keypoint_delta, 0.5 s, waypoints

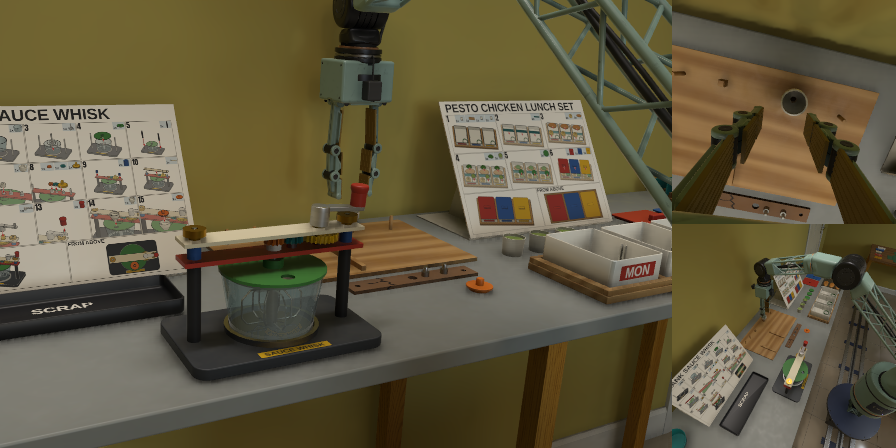R 47 330 1426, 0 100 -2, 83 1 56, 60. Base. Camera 1303, 2 28 96, 100 -6 0

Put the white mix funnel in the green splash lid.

R500514521496500511503499500 B500500500
